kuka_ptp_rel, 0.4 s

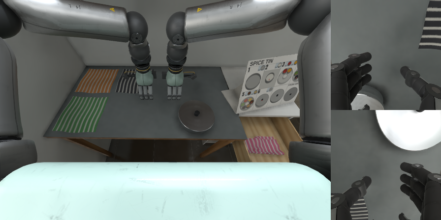R joints 115 14 -113 99 -70 20 -7, 516 -42 922, 1 0 -100, -100 -1 -1, 52, tips 0 -36 145, 23 34 147, 0 34 147, -23 34 147. L joints 115 21 -115 102 -70 20 -11, 519 94 920, -1 0 -100, 100 1 -1, 52, tips 0 36 145, 23 -34 147, 0 -34 147, -23 -34 147. Torso joints 662. Base. Head 0 58. Camera 124 0 1374, 53 0 -85, 0 -100 0

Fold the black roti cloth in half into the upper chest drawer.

R: PTP_REL {A1 0.13, A2 0.26, A3 0.14, A4 0.54, A5 -0.02, A6 -0.15, A7 0.29}
R: GRIP(53.0)
L: PTP_REL {A1 0.14, A2 0.04, A3 0.15, A4 0.41, A5 -0.07, A6 -0.09, A7 0.36}
L: GRIP(52.3)
SET_base({forward 66.0, left 92.6, turn_left -0.17})
